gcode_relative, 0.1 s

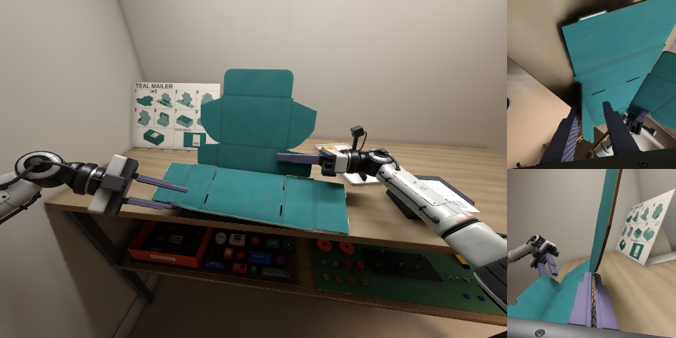R 609 12 114, 2 100 -4, 94 -3 -35, 2. L 448 266 50, 34 -81 -49, 80 -3 60, 38. Base. Head 10 34. Camera 157 16 365, 82 15 -55, 18 -98 0

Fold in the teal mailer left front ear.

T1 G91 G1 X0.0 Y0.0 Z0.0 A0.0 B0.0 C0.0 S0.0
T2 G91 G1 X7.2 Y1.2 Z5.2 A-1.0 B2.3 C-0.4 S38.1
